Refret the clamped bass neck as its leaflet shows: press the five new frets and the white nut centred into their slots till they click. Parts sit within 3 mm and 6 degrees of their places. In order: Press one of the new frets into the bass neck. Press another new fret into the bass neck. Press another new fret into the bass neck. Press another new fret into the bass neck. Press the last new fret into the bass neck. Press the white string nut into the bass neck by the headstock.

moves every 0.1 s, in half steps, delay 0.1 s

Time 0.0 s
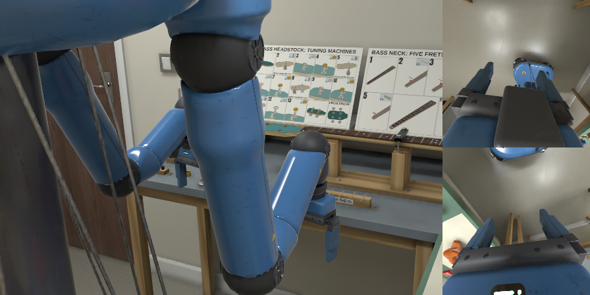C519 R540647509500600500427500568094e506612441 L475647598500600500573500432094e437606530

hold
R500494500 L500494500
R500480500e500482500 L500480500e500482500
R500464500e500464500 L500464500e500464500
R500460500e499456498 L500458500e500456500
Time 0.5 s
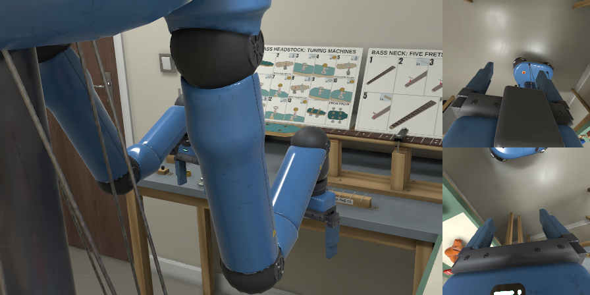C519 R541643509500600500427500568094e507610441 L475644598500600500573500432094e437604530

R499466498e499462498 L499466498e499462498
R499480498e499478498 L499480498e499478498
L500494500
hold
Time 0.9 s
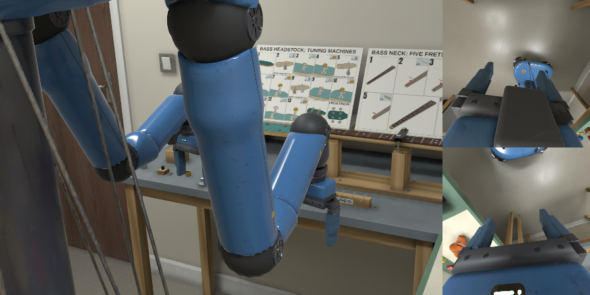C519 R540638509500600500427500568094e506603441 L475638598500600500573500432094e437596530

hold
hold
hold
B501501500
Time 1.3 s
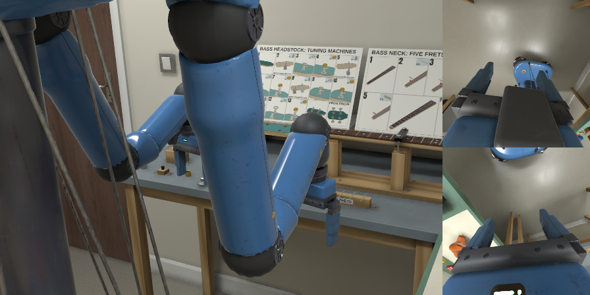C519 R541638509500600500427500568094e506603441 L475638598500600500573500432094e437596530

B503503500
B506505500
B509508501
B512511501
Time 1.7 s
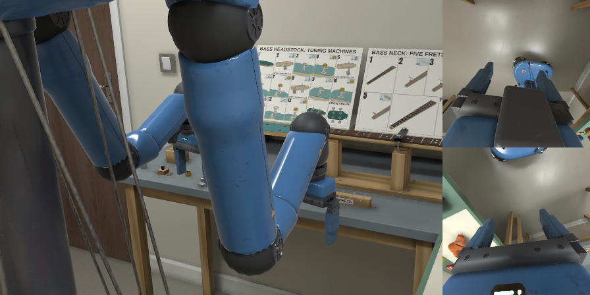C519 R541637511500600500427500568094e507603442 L475637600500600500573500432094e437596532

B515514501
R499500502 B518516501
B520518502
B523520502
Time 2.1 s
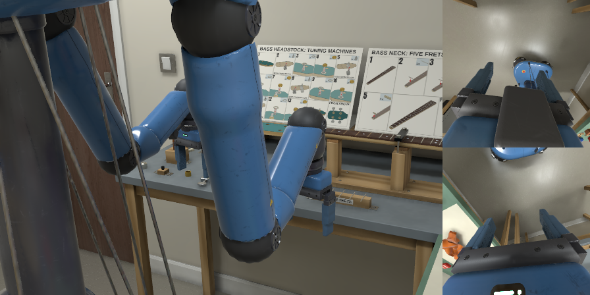C519 R540638521500600500426500568094e507603451 L474638610500600500574500432094e437596540

B525522501
B527524501
B529526502
B531528503
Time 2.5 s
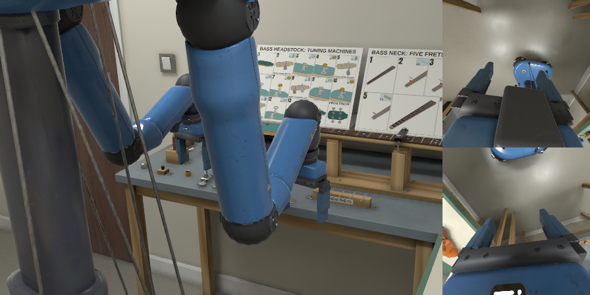C519 R540638537500600500426500567094e507603466 L474637625500600500574500433094e437596555

B533529502
B534530502
B535531503
B536533503
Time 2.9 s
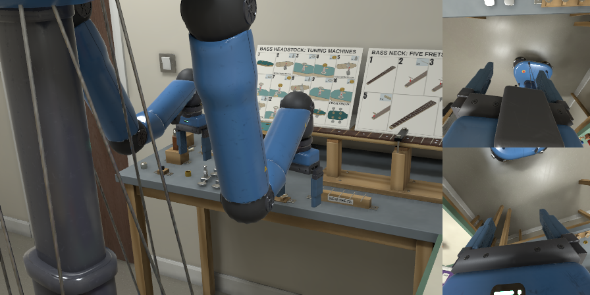C519 R540638558500600500426500567094e507603486 L473638646500600500575500433094e436596574

B537533502
B537533502
B537533503
B537533503
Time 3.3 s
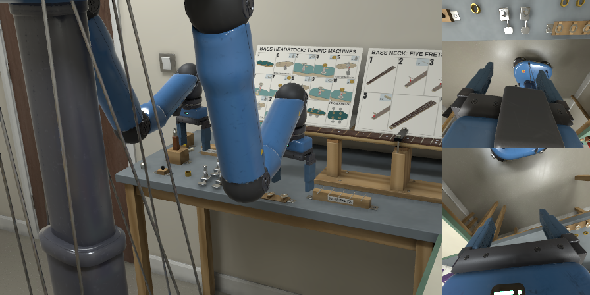C519 R539638580500600500425500566094e507603508 L472638668500600500575500434094e436596596

B537533502
B536533502
B535532503
B534530503
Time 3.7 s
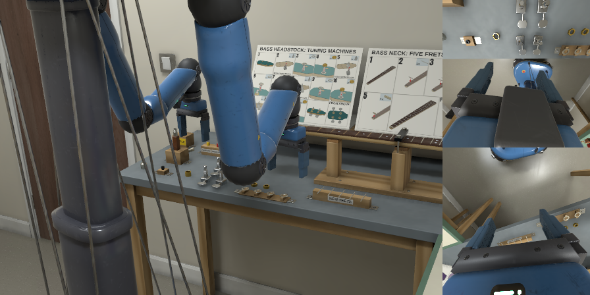C519 R539638603500600500425500566094e507603531 L470638690500600500576500434094e435596618

B534530502
B532529502
B530527502
B528525502
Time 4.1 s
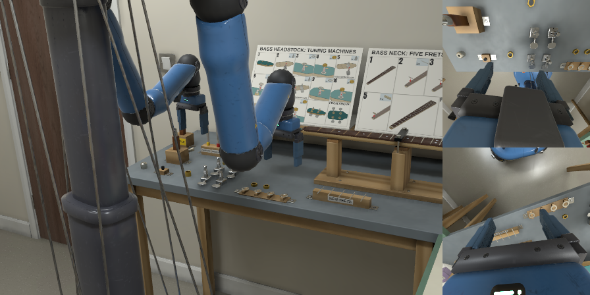C519 R538638621500600500424500565094e507603551 L469638708500600500576500435094e434596638

B526523502
B524521501
B521519501
B519517501
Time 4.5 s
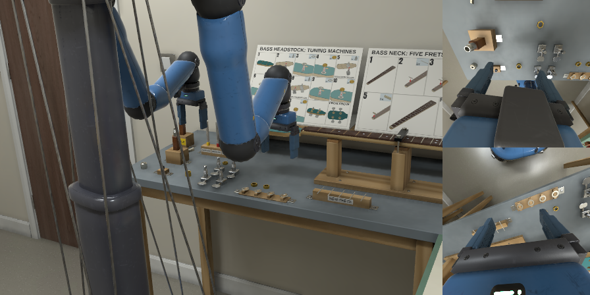C519 R537638639500600500424500565094e506603567 L468638725500600500576500435094e433596654

B516514501
B513512501
B510509501
B508507501
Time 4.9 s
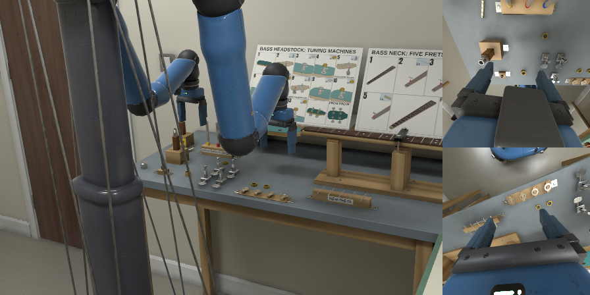C519 R537638648500600500424500565094e506603577 L467638734500600500577500436094e433596663

B505504501
hold
hold
R501500498500496500474
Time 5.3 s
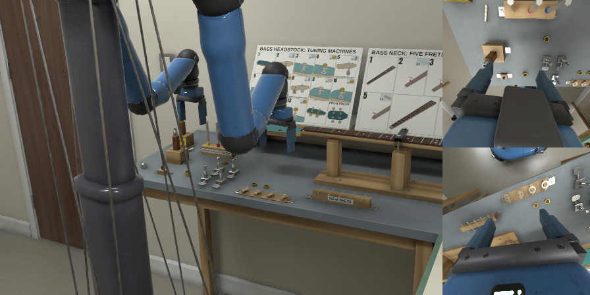C519 R537638651500600500423500564094e506603581 L467638737500600500577500436094e432596666

R512502497500476500500
R524506495500454500500
R538510494500446500500
R552512492500444500500
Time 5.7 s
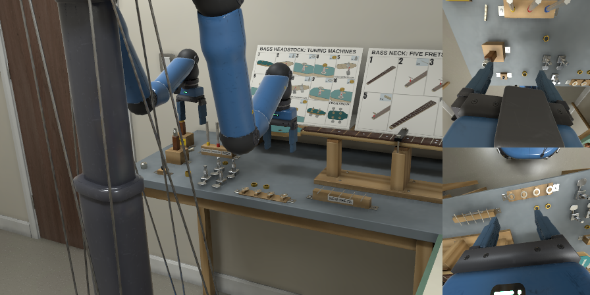C519 R539638650500600500413500549074e507603581 L467637736500600500577500436094e432596666

R561516489500444500500
R565516488500444500500
R565516488500444500500
R563518489499444498500
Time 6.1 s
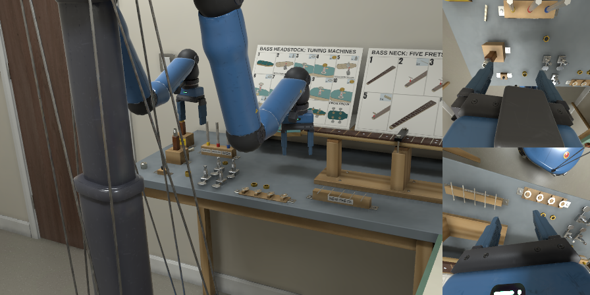C519 R554642647499600500400499503068e511602582 L467638736500600500577500436094e432596666

R563524489501444498500
R559530490502444499500
R543544492500444500500
R529554494499444498500
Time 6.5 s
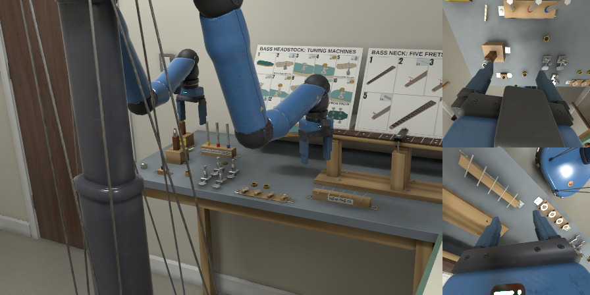C519 R567649645499600500408499461068e516601584 L467638736500600500577500436094e432596666

R515554496499444498500
R504544499502444499500
R498532501502444499500
R498520499499448498500
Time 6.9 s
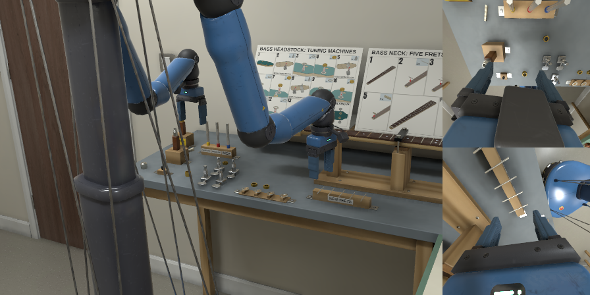C519 R570660644499600500433500426068e518600584 L467638736500600500577500436094e432596666

R499508498499468498500
R500502500
hold
hold
R499514496500500500500
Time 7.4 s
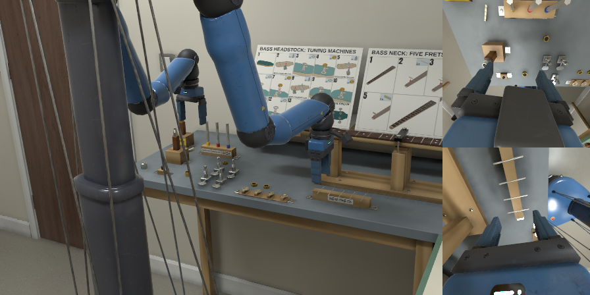C519 R570662644500600500449500414068e517600584 L467638736500600500577500436094e432596666

R498532494500498500500
R498544492
R496544495500498500500
R497534497
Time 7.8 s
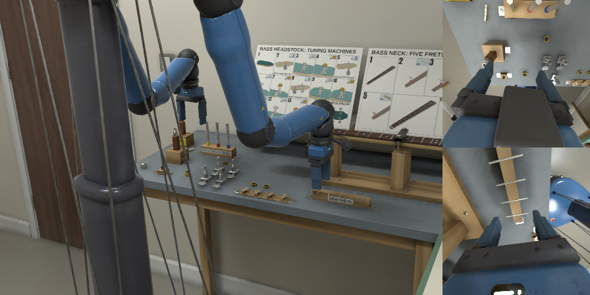C519 R570666644500600500450500414068e517600584 L467638736500600500577500436094e432596666

R500520500
hold
R500500500
hold
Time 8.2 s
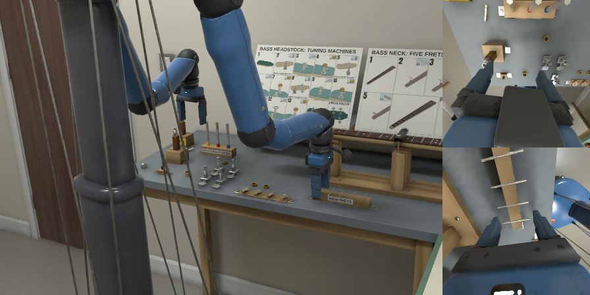C519 R570673643500600500450500413068e517600584 L467638736500600500577500436094e432596666

hold
R500500500500500500476
hold
hold
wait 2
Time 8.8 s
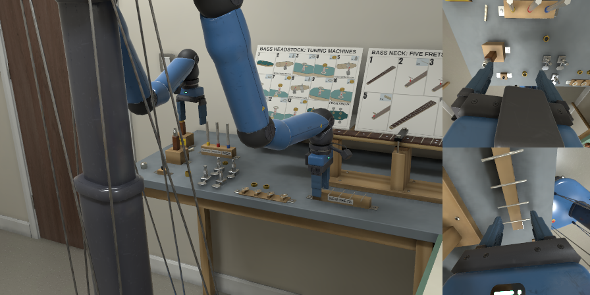C519 R570673643500600500450500413055e517600584 L467638736500600500577500436094e432596666

hold
R499496498
R500484500
R501468502
R500448506
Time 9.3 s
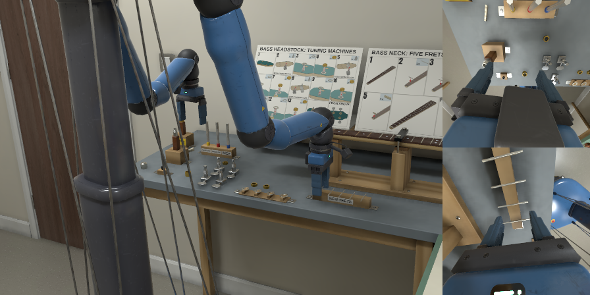C519 R570672643500600500450500413055e517600584 L467638736500600500577500436094e432596666

R500432516
R506422536
R508416552
R508414560
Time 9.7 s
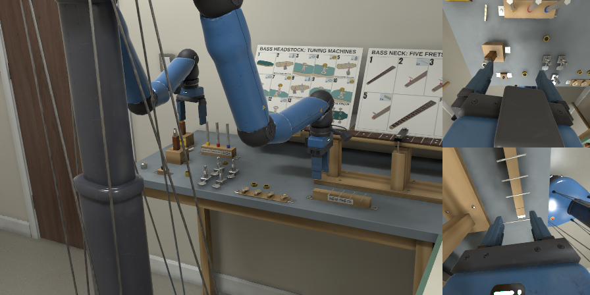C519 R570657647500600500450500413055e518599586 L467638736500600500577500436094e432596666

R508416560
R509418562
R510424566
R511444578
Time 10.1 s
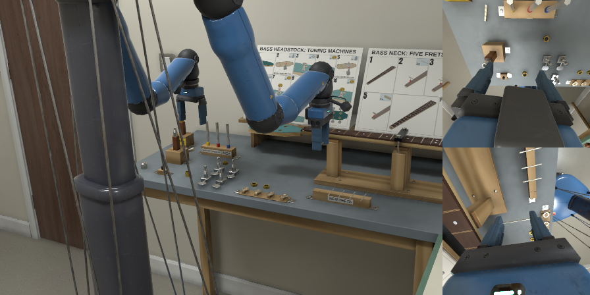C519 R572639661500600500450500413055e525593598 L467638737500600500577500436094e432596666

R512468588502500501500
R511490584
R510504572
R508506550
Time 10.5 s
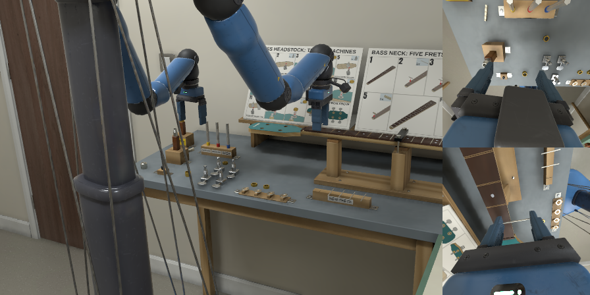C519 R575631677499600500450500413055e532582613 L467638736500600500577500436094e432596666

R504504530
R502502514
hold
hold
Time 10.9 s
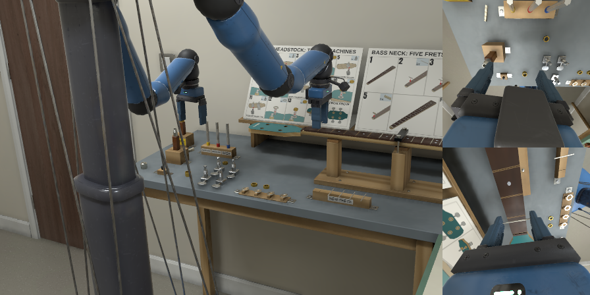C519 R576632687499600500450500413055e534576619 L467638737500600500577500436094e432596666

hold
R499510498
R499518498
R499516498
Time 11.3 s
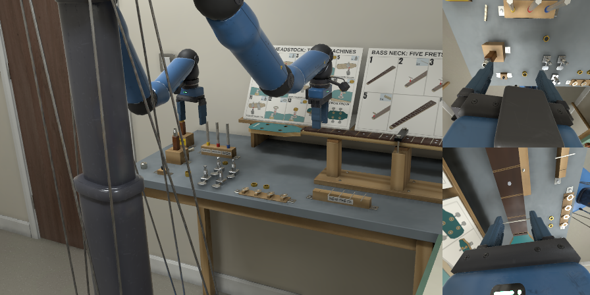C519 R576633687499600501450500413055e534576619 L467638736500600500577500436094e432596666

R500512500499500498500
R500510500
R500508500
R500510500
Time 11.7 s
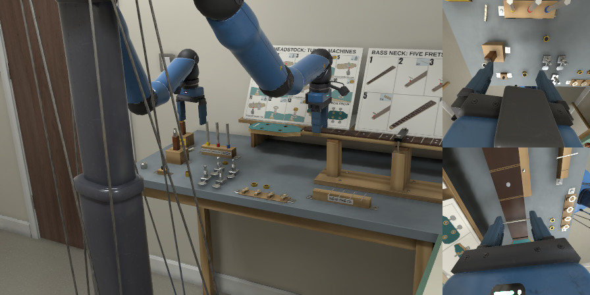C519 R576636687500600500450500413055e534576619 L467638736500600500577500436094e432596666

R500514500
R499522498
R499528498
R499528498
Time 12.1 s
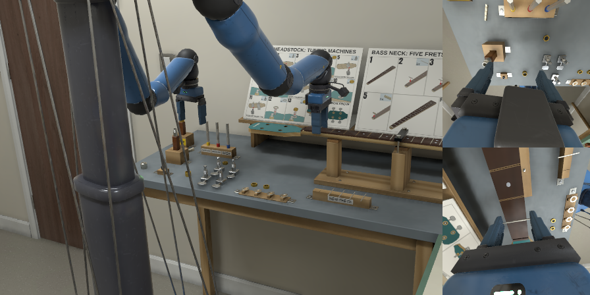C519 R576637687501600501450501413055e534576619 L466637736500600500577500436094e432596666

hold
hold
hold
R499506498
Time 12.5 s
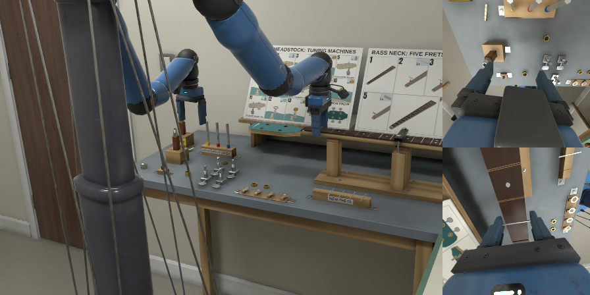C519 R576638687500600500450501413055e534576619 L466638736500600500577500436094e432596666

R499496498
hold
R499494498
hold
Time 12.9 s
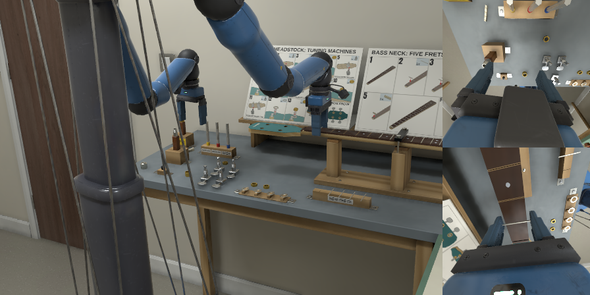C519 R576638687500600500450500413055e534576619 L467638737500600500577500436094e433597666

hold
R500496500500500500513
hold
hold
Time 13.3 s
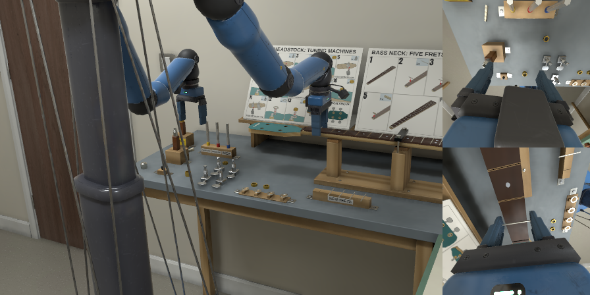C519 R576638687500600500450500413055e534576619 L467638737500600500577500436094e432596666

hold
hold
R499498498
R499496498
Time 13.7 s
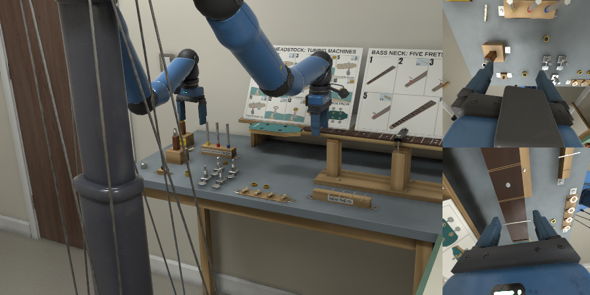C519 R576638687500600500450500413068e534576619 L467638736500600500577500436094e432596666

R499492498
R499478496
R501468489
R501468460
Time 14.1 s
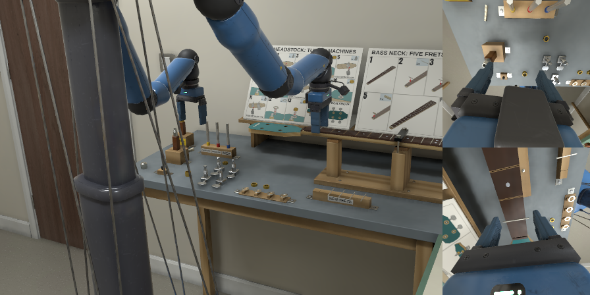C519 R576634686500600500450500413068e533577618 L467638736500600500577500436094e432596666

R501476429
R501492408
R503508399
R503538406
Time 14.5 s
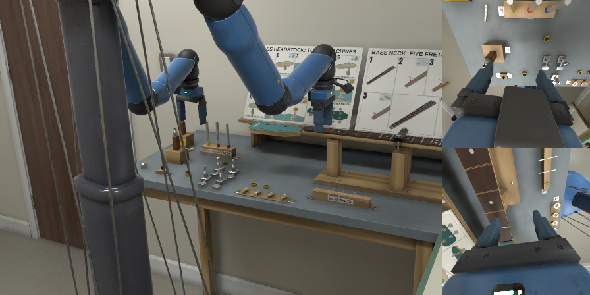C519 R577630670500600501450501413068e531586608 L467638736500600500577500436094e432596666

R501564415
R500578425
R501580431
R502582433
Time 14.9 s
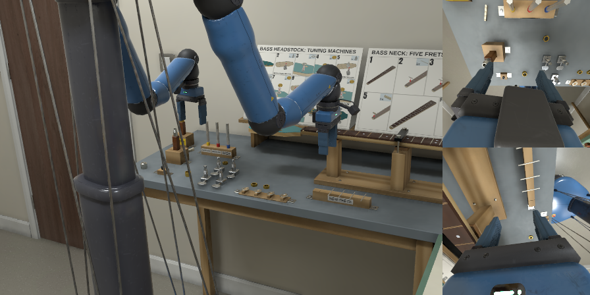C519 R577645652500600500450500413068e525595594 L467638736500600500577500436094e432596666

R501582435
R501576450
R500566469
R500548485
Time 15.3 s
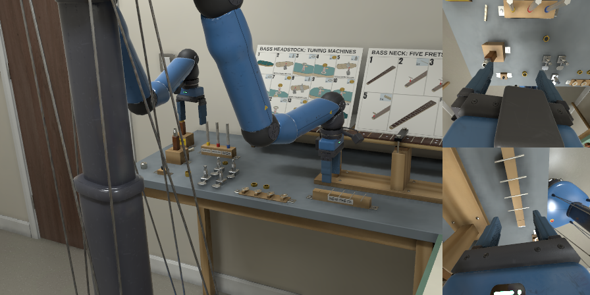C519 R577662640500600500450500413068e520599584 L467638736500600500577500436094e432596666

R501530496
R500514500
hold
hold
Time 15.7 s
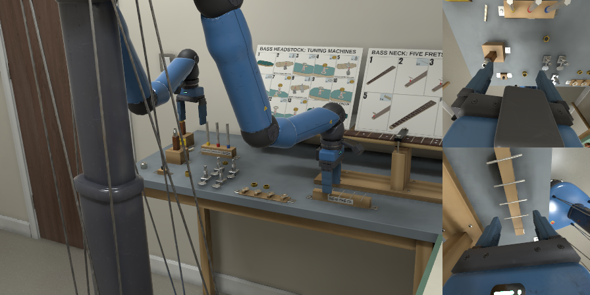C519 R577668639500600500450500413068e520600583 L467638736500600500577500436094e432596666

hold
R500512500
R500526500
R501524502
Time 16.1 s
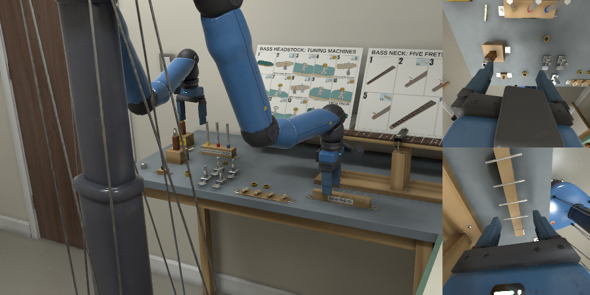C519 R577670639500600500450500413068e520600584 L467638736500600500577500436094e432596666

R501514502
R500506500
hold
hold
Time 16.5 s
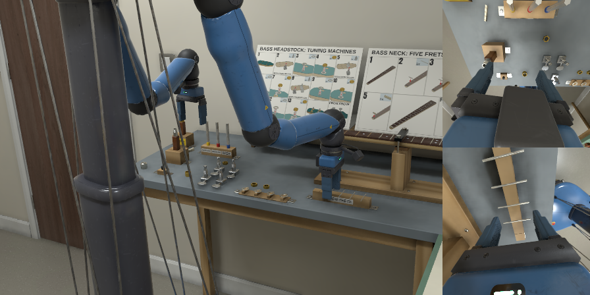C519 R577673639500600500450500413068e520599584 L467638736500600500577500436094e432596666

R498500499500500500476
hold
hold
hold
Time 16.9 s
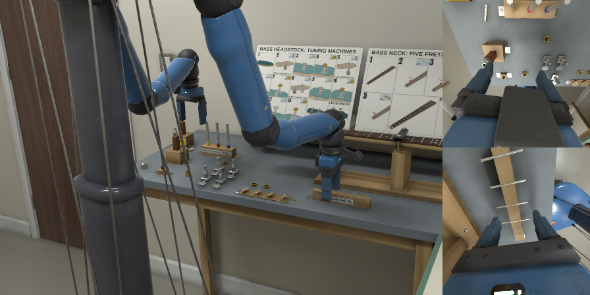C519 R577673639500600500450500413061e520600584 L467638736500600500577500436094e432596666

R500498500
hold
R500496500
R500484500
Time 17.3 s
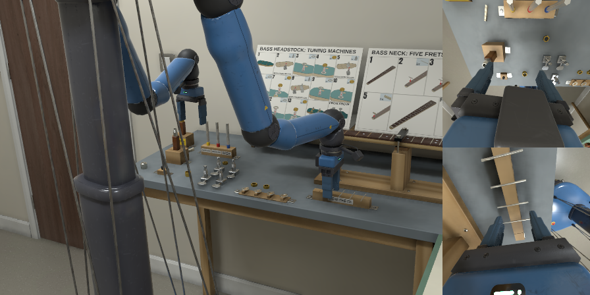C519 R577673639500600500450500413055e520600584 L467638736500600500577500436094e432596666

R501470502
R502450508
R502434516
R507422533
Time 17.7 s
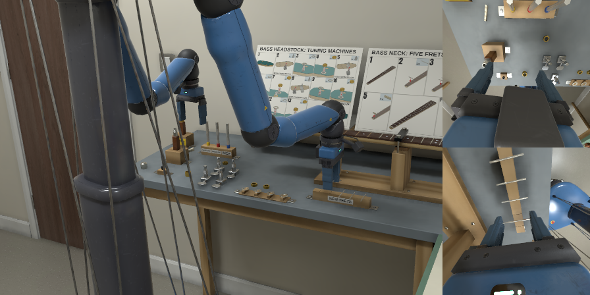C519 R577664640500600500450500413055e520600584 L467638736500600500577500436094e432596666

R512418549
R512416557
R512418559
R513420561
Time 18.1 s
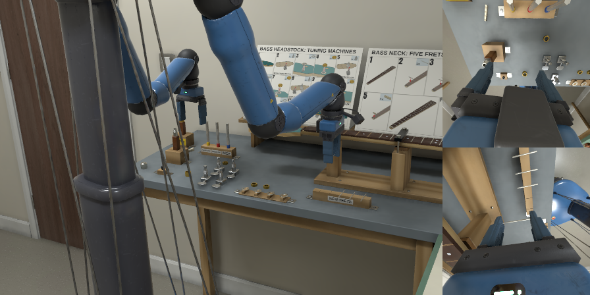C519 R580646651500600500450500413055e525596591 L467638736500600500577500436094e432596666

R514426565
R515446577
R518470586
R516492581
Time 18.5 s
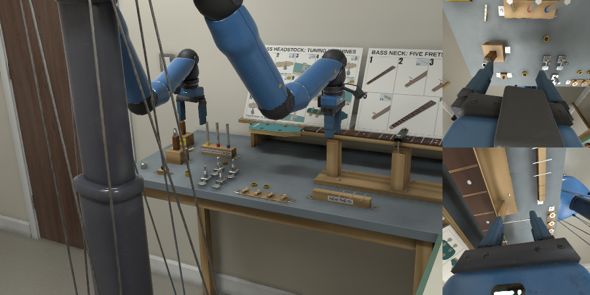C519 R583632667500600500450500413055e532588604 L467638736500600500577500436094e432596666

R514506567
R510508549
R506504529
R503502512
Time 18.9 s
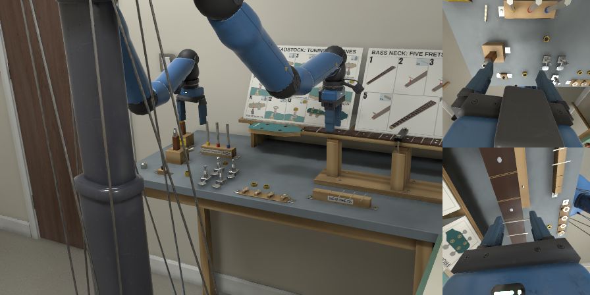C519 R586633680500600500450500413055e538576615 L467638737500600500577500436094e432596666

hold
hold
hold
R500508500
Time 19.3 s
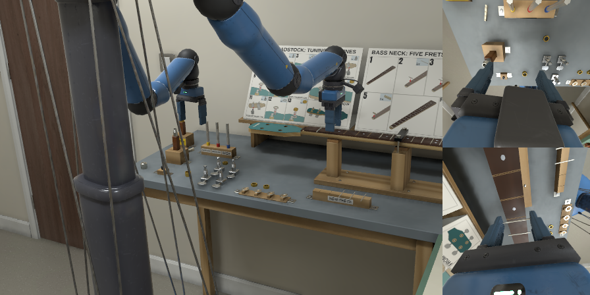C519 R586633681500600500450500413055e539575617 L467638736500600500577500436094e432596666

R500514500500502500500
R500514500
R500510500
R499510498
